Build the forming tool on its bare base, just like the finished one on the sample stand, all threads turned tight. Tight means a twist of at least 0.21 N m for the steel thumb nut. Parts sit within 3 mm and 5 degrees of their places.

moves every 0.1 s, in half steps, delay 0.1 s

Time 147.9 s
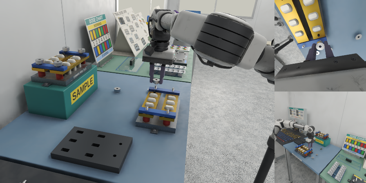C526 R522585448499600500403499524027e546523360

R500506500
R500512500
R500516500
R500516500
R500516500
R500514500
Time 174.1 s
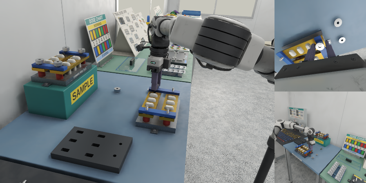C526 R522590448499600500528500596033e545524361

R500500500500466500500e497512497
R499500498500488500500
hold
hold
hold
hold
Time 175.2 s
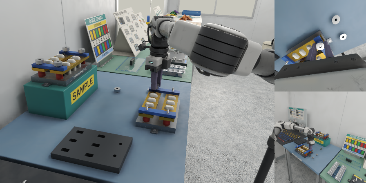C526 R522590448499600500558501581025e544528360

R501500502500610500500
R501500502499610498500e491536499
R501500502499610498500
R501500502499608498500
R501500502499608498500
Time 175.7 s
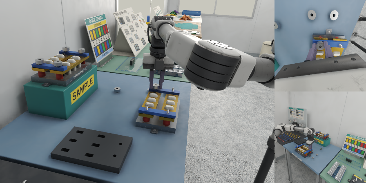C526 R522590448499600500600501497025e542536359

R501500502499610498500
R501500502499610498500
R501500502499610498500
R501500502499608498500
R501500502499608498500
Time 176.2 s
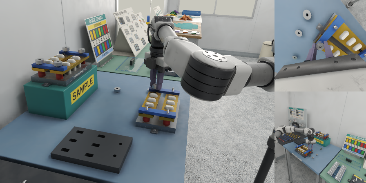C526 R522590448499600500553501415025e541542360

R501500502499610498500
R501500502497610499500
R501500502497610499500e500488500
R501500502500610500500
R501500502500604500500
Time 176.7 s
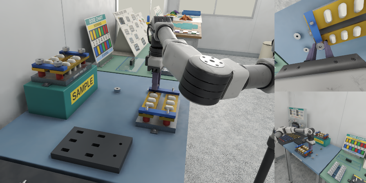C526 R522590448499600500460500408026e540545360

R501500502500568500500
hold
R501500502500506500500
hold
hold
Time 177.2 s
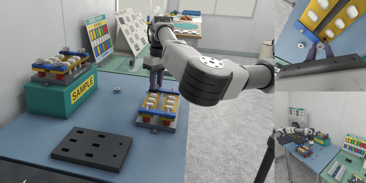C526 R522590448499600500428499430027e540545360

R501500502500500500511
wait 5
R500500500
hold
R500498500
R500486500
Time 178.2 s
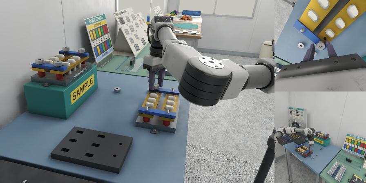C526 R522590448499600500428499431038e540545360

R500468500500496500500
R503450503500482500500e504454505
R509442510500464500500e509422510
R514460518500438500500e510424511
R518488524500416500500
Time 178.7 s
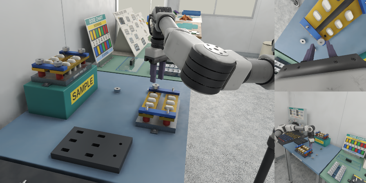C526 R523581449499600500438499422038e541536361

R521510527502404499500
R521516527502402499500e494488519
R521516527500402500500e492490520
R522516529500402500500e495480523
R524516528500402500500e500470519
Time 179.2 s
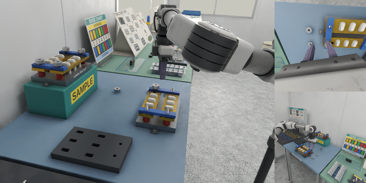C526 R528582456500600500515500401038e541528366

R523516526502402499500e499476521
R521516527502402499500e494488521
R521518527502402499500e484518522
R521526525500408500500e483520520
R518534522500418500500
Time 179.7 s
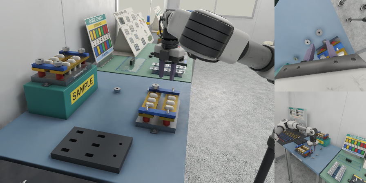C526 R534586463500600501586501449038e539524372

R513544515500442500500
R509550508500468500500
R503542503
R501528502
R500514500
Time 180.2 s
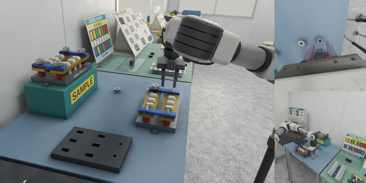C526 R537597466500600501600500491038e536527376

hold
R500500500
hold
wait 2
R500516500
R498530501
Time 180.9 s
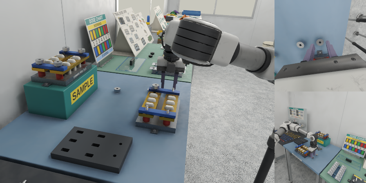C526 R537599467500600501600500491038e536528376

R500534500
R500526500500500500462
R500516500
hold
R500502500
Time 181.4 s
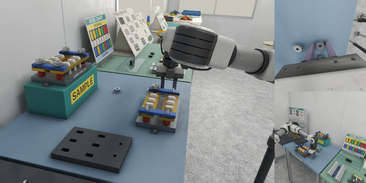C526 R536606467500600501600500491029e535531377

hold
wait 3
R500486500500498500500
R499472498500490500500
R499462490500466500500
R501460483500438500500
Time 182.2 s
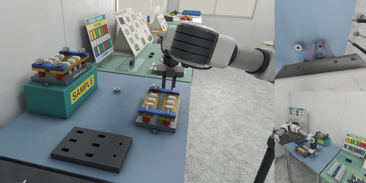C526 R536603466500600501600500493027e535529377

R503464476500418500500e519472475
R503468476500408500500e514496470
R502472474500404500500e515494470
R502474474500402500500e512504471
R502472474500402500500e514498472
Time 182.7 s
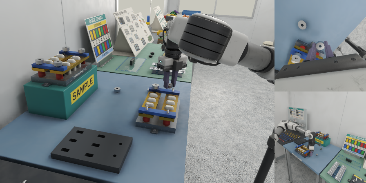C526 R537594461500600501580500560027e540524370

R502472474499402498500e514502472
R501472472499402498500e517498474
R502472474500402500500e519492473
R502474474498402501500e515498474
R502474474498402501500e518490477
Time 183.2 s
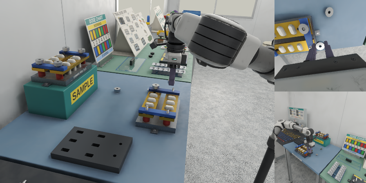C526 R538587454500600501504499600027e544524363

R502474474500402500500e515500476
R502472474500402500500e519492475
R503474476500406500500e526476477
R501480477499416498500e524480482
R501502483499438498500e507510483
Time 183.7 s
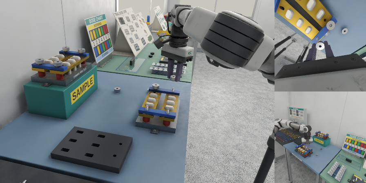C526 R538580447499600501426499567027e549521356

R501524489500458500500e496524489
R501532496500480500500
R502524499500494500500
R500514500
hold
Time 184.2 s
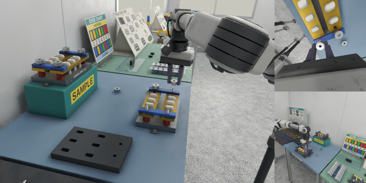C526 R538584444500600501408500538027e550524354

R500500500
hold
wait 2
R500506500
R500512500
R501516502
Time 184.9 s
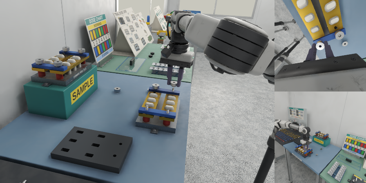C526 R538585444500600501408500539027e550524354

R500516500
R500516500
R500514500
hold
hold
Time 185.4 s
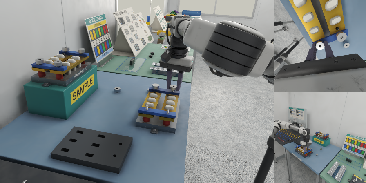C526 R538589444500600501408500539027e549526354

R500502500500546500500
R500502500500592500500
R500502500500614500500e487546498
R500502500500618500500
R500502500500618500500
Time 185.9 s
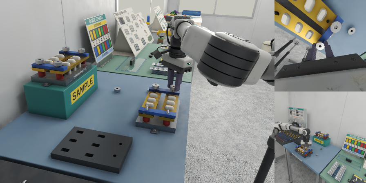C526 R538589444500600500447500585027e547531354

R498502501500618500500
R499502503500618500500
R499502503501618502500e490538503
R499502503501618502500
R499502503500616500500
